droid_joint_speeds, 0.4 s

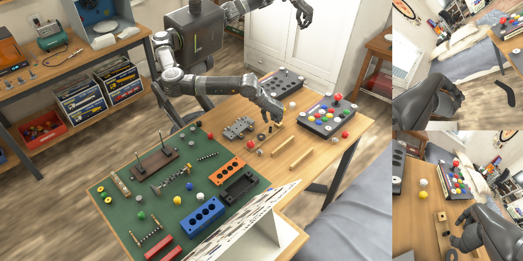R joints 97 30 -86 69 92 -57 -8, 657 -114 879, -1 0 -100, 70 71 -1, 14, tips 15 26 124, 16 67 125, 6 43 75, -10 40 66, -21 39 59. L joints 141 101 -101 125 77 -91 38, 369 462 993, 0 0 -100, -95 -30 0, 0, tips 12 -44 121, 24 -47 125, 7 -54 126, -10 -42 61, -22 -40 55. Torso joints 194. Base. Camera 1192 -866 1735, -59 40 -70, 63 77 -10

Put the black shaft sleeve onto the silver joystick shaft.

[-0.02, 0.02, 0.00, 0.02, -0.02, 0.03, 0.02, 0.85, 0.000, 0.000, 0.000, 0.000, 0.000, 0.000, 0.000, 0.000, 0.000, 0.000, 0.000, 0.000, 0.000, 0.000, 0.000, 0.00, 0.00, 0.00, 0.00, 0.00, 0.00, 0.00, 1.00, 0.000, 0.000, 0.000, 0.000, 0.000, 0.000, 0.000, 0.000, 0.000, 0.000, 0.000, 0.000, 0.000, 0.000, 0.000, 0.000, 0.000, 0.000, 0.000]
